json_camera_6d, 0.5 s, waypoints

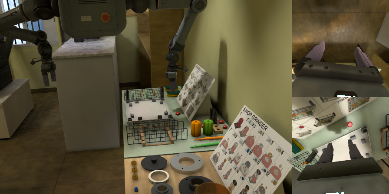R 178 -53 1843, 5 94 34, -18 34 -92, 48. L -607 -96 1795, 5 94 34, 10 -34 94, 94. Base. Camera 742, -4 -94 -34
{"right": {"position": [0.178, -0.053, 1.843], "rotation": [0.983, 0.014, -0.182, -0.175, 0.344, -0.922], "gripper": 0.048}, "left": {"position": [-0.607, -0.096, 1.795], "rotation": [-0.994, 0.013, 0.108, 0.097, -0.340, 0.935], "gripper": 0.094}, "base": [0.000, 0.000, 0.000]}

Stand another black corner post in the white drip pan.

{"right": {"position": [0.195, -0.034, 1.786], "rotation": [0.755, 0.186, -0.629, -0.654, 0.285, -0.700], "gripper": 0.048}, "left": {"position": [-0.607, -0.096, 1.795], "rotation": [-0.994, 0.012, 0.108, 0.097, -0.340, 0.935], "gripper": 0.094}, "base": [0.000, 0.000, 0.000]}
